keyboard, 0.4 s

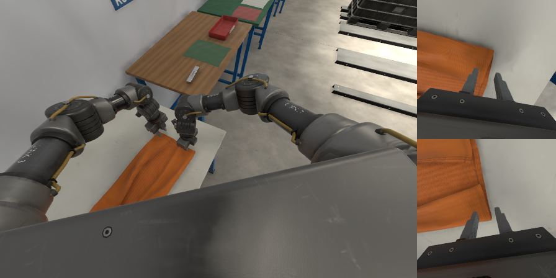R -107 701 336, -9 99 6, 51 0 86, 36. L -262 713 424, 1 100 -1, 51 0 86, 36. Base. Head -12 62. Camera 765, 0 88 47, 100 0 0

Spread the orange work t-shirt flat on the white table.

R> a2 f30 w1 L> f20
